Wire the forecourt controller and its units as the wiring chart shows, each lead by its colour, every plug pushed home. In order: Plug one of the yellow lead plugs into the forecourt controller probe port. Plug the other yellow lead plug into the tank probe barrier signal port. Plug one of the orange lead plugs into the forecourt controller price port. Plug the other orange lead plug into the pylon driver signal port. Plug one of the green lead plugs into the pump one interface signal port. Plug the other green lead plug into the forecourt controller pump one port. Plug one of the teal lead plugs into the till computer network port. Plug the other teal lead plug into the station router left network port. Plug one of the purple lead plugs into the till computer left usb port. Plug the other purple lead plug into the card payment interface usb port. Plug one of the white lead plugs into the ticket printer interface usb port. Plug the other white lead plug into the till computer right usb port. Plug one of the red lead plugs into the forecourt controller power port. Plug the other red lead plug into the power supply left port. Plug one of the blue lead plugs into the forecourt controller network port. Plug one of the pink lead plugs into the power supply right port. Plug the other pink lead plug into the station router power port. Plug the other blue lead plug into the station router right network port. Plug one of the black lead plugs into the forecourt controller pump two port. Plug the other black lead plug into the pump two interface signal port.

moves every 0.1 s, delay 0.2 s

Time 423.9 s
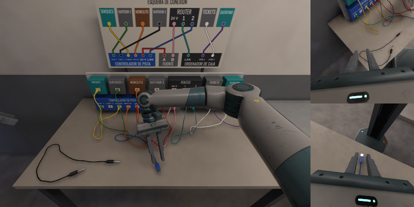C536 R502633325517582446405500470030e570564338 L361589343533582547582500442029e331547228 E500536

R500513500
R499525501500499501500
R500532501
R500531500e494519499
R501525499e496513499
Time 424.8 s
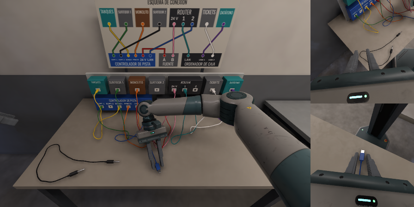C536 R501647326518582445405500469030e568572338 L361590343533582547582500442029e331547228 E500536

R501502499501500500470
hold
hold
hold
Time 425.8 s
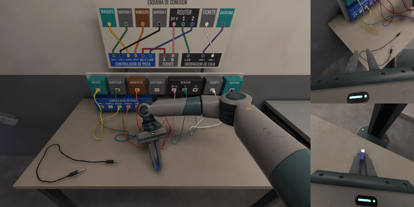C536 R501644326517582445405500470016e568571338 L361590343533582547582500442029e331547228 E500536

R510453527500533501500e542474495 Le500502502
R513456531499538501500e548478492
R516462533499542501500e552480489 Le500502502
R517466534499543500500e554483485
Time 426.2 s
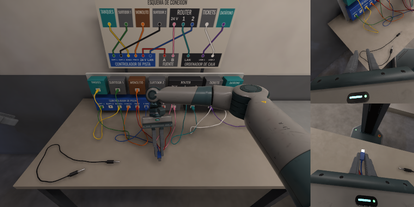C536 R503631333502582443400500496016e576564337 L361590343533582547582500442029e331547228 E500536

R519470533500545500500e556485482
R520472533500545500500e554485480
R521476532500545500500e555485476
R522478532500546500500e553487474
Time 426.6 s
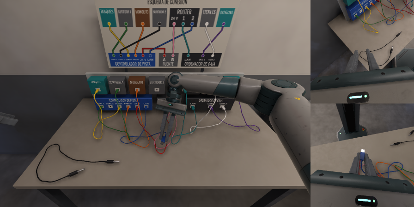C536 R509620345474582449411500545016e593558333 L361590343533582547582500442029e331546228 E500536

R522480531500546501500e552485471
R523481531500546501500
R523483531500546501500
R524483531500547500500
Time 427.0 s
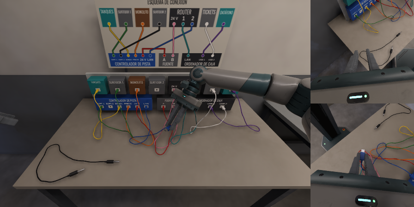C536 R515612356452582469446500584016e611553324 L361590343533582547582500442029e331546228 E500536

R525484531500547500500e535479470
R526484531500547500500e528475473
R526485531500547500500e523472475
R527486531500547500500e517470478
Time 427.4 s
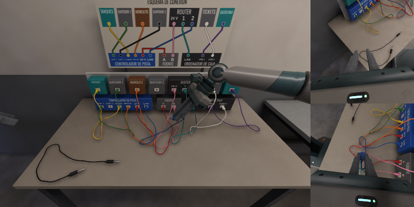C536 R525606368443582502504500600016e628545312 L361589343533582547582500442029e331547228 E500536

R528487531500547500500e510470483
R530488531500547500500e504469487
R531489532500547500500e498472493
R533490533500546500500e493475498
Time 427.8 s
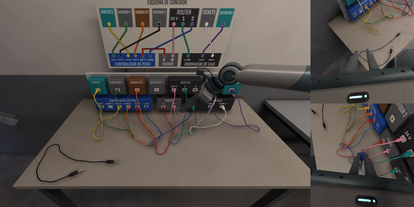C536 R534602379452582531555500583016e632535305 L361590343533582547582500442029e331547228 E500536

R535491535500546500500e488479504
R538492537501546500500e484483509
R541495541501545500500e480488514
R542498544501542500500e476492518
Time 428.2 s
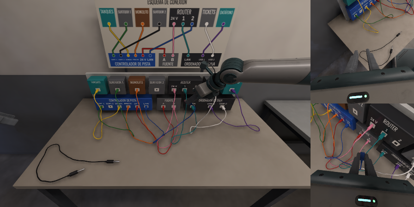C536 R545599390474582551590501544016e629528306 L361590343533582547582500442029e331547228 E500536

R537503545500533500500
R528506544500523500500
R518507538500513499500
R509506529
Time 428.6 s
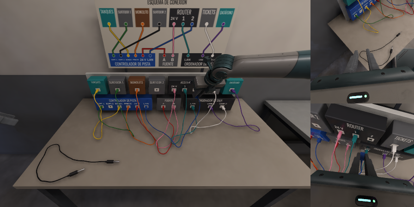C536 R557599403495582557600501507016e624526310 L361590343533582547582500442029e331547228 E500536

R503504517
R501501508
hold
hold
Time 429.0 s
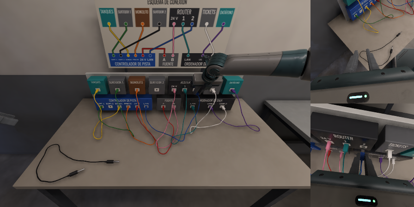C536 R560601413500582557600500499016e618528315 L361590343533582547582500442029e331546228 E500536

hold
hold
hold
R501500500
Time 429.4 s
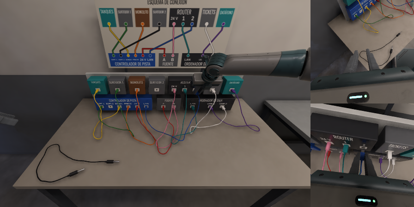C536 R560601413500582557600500499016e618528315 L361590343533582547582500442029e331546228 E500536

R501500502
R501499505
R500499506
R500499506
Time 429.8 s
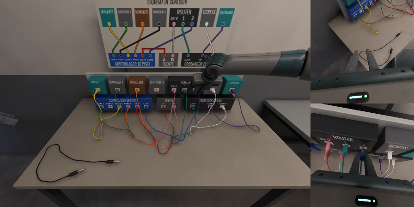C536 R560601414500582557600500499016e618529316 L361590343533582547582500442029e331546228 E500536

R500500506
R501500506
R501500507e495499503
R501500509
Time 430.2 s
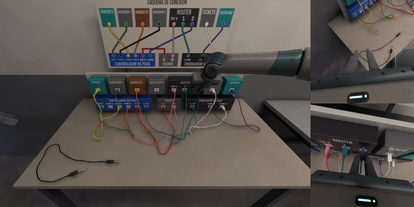C536 R560601416501582557600500499016e617529316 L361590343533582547582500442029e331547228 E500536

R501500509
R501501510
R501501511
hold
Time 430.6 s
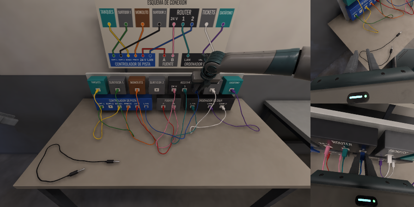C536 R560601418500583556600500500016e615529318 L361589343533582547582500442029e331547228 E500536

hold
hold
hold
R501500503 L512504499
R501500499500500500514 L526508497500502500500
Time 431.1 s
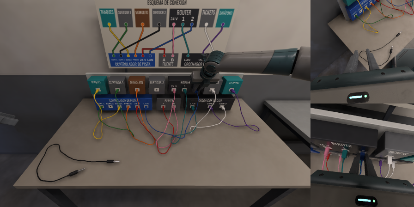C536 R560601419500583556600500499016e614529319 L361589343533582547582500442029e331547229 E500536

L546515495500506500500
R500500496 L560519493500512500500
R501493487 L571522490500518500500
R503485476501499501500 L576523490501522500500
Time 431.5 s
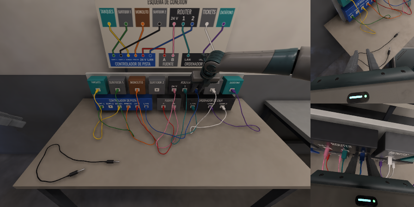C536 R560601418501583556600500499030e614529318 L373594342536582545578500438029e331547229 E500536

R511478462501497501500e529486474 L578525490500525500500
R522475450500494500500e541486462 L578526490500528500500
R536476444500491500500e552491450 L577527490500529500500
R547481443500489500500e560502441 L576527489500530499500e508542556
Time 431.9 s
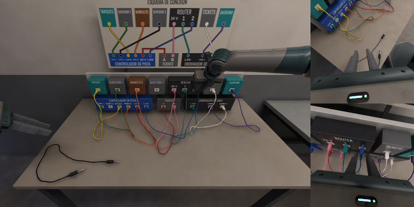C536 R562596410499582557600500501030e619527314 L395601339544582535562500421029e330553236 E500536

R556487444499487500500e562512434 L575528490500530499500
R561493446499486500500e560521430 L574530490500529500500
R563497448499485500500e555528428 L571536491500528500500
R564499449500484501500e549534427 L567541491500525500500
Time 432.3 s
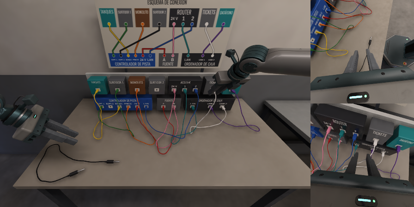C536 R579589390491582556599500516030e642527289 L423612335555582516527500404029e334571259 E500536

R564499449500484501500e543538426 L554544493500521500500
R564501449500484500500e536540427 L539545494500516500500
R563501448500484500500e528540430 L522539496500511500500
R563502448500484500500 L511531497500507500500
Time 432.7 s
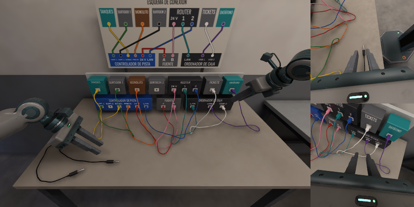C536 R600589373481582554594500533030e658540264 L442626333557582501501500400029e342585275 E500536

R562502446500485500500 L504518499
R561502446500486500500 L501509499
R554502449499489500500
R546502456499491500500
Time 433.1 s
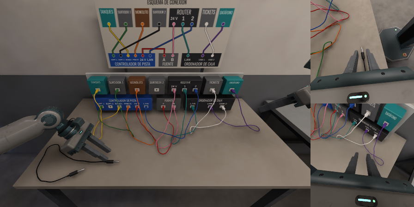C536 R621590356471581550587500549030e664554242 L445634332557582497495500400029e345589278 E500536

R534502465499494500500
R523502474
R513501484
R506500492
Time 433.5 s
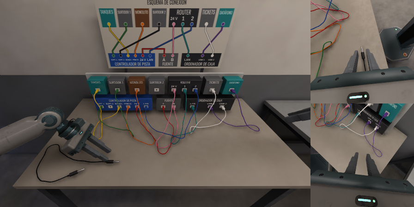C536 R634590343467581548583501556030e664562231 L445634333557582497495500400029e345589278 E500536

hold
hold
hold
hold
hold
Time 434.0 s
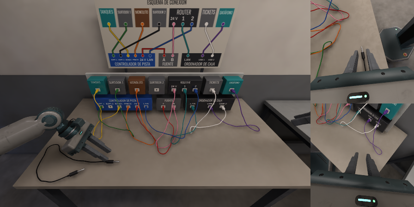C536 R635590341467582547582501557030e664563230 L445634333557582497495500400029e345589278 E500536

R499500498 L498500499
hold
hold
R499499499
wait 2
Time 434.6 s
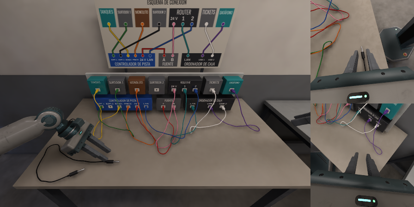C536 R635590341467582547583501557030e664563229 L445634333557582497495500400029e345589277 E500536

L500513500500498500500
L500525500500496500500
L500533500
L499532499
